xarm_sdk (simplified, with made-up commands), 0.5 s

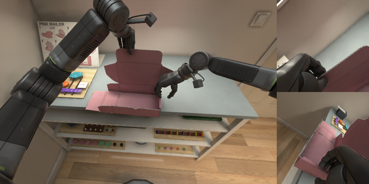R 491 -110 961, 0 0 -100, 13 99 0, 27, tips 15 26 124, 21 67 125, 4 68 126, -12 68 121, -27 69 109. L 575 55 1140, 10 -1 -100, -99 10 -10, 0, tips 17 -46 120, 22 -57 124, 5 -57 124, -12 -57 123, -27 -63 108. Base. Head 2 45. Camera 85 2 1410, 69 3 -72, 4 -100 0
right.set_servo_cartesian([490.7, -109.9, 960.9, 179.8, -0.3, 172.7])
right.set_gripper_position(235)
right.move_thumb(15.1, 26.0, 124.0)
right.move_index(20.8, 67.1, 125.3)
right.move_middle(4.2, 67.8, 125.6)
right.move_ring(-12.0, 68.0, 121.5)
right.move_little(-26.9, 69.1, 108.7)
left.set_servo_cartesian([575.3, 55.4, 1140.1, -174.4, -0.2, -96.0])
left.set_gripper_position(0)
left.move_thumb(16.9, -45.6, 120.5)
left.move_index(21.8, -56.8, 124.3)
left.move_middle(4.6, -57.2, 124.2)
left.move_ring(-11.5, -56.8, 122.8)
left.move_little(-26.9, -62.8, 108.4)
base.move(0.0, 0.0, 0.0)
head.move(2.1, 45.0)

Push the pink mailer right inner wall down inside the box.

right.set_servo_cartesian([491.2, -109.2, 941.6, 179.9, -0.1, 172.7])
right.set_gripper_position(236)
right.move_thumb(15.2, 25.3, 123.8)
right.move_index(20.8, 67.2, 125.3)
right.move_middle(4.2, 68.2, 125.3)
right.move_ring(-11.9, 68.1, 121.0)
right.move_little(-27.1, 69.8, 108.7)
left.set_servo_cartesian([574.9, 56.3, 1136.3, -174.9, -0.2, -95.8])
left.move_thumb(19.1, -74.7, 101.4)
left.move_index(19.2, -33.0, 111.4)
left.move_middle(4.3, -49.0, 120.8)
left.move_ring(-11.3, -51.2, 120.7)
left.move_little(-26.8, -62.8, 108.5)
base.move(-0.1, 0.0, 0.0)
head.move(1.9, 44.9)
